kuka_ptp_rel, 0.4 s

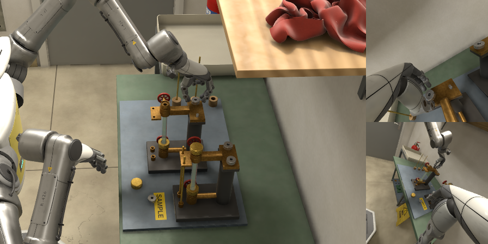R joints 44 89 14 131 -63 93 -153, 312 -260 298, 0 0 -100, 79 61 0, 104, tips 9 -10 133, 25 112 135, 7 113 135, -11 113 131. L joints 135 47 -121 106 93 -51 87, 685 74 262, -1 -1 -100, -100 -9 1, 33, tips 15 -26 134, 25 -75 135, 7 -75 136, -11 -43 71. Torso joints 627. Base. Camera 385 -1308 1472, 14 72 -68, 99 -14 5

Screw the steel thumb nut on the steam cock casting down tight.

R: PTP_REL {A1 0.24, A2 0.17, A3 -0.34, A4 0.07, A5 0.02, A6 -0.21, A7 0.06}
L: PTP_REL {A1 1.73, A2 -13.71, A3 -2.45, A4 -13.05, A5 16.58, A6 -21.78, A7 27.69}
L: GRIP(33.0)
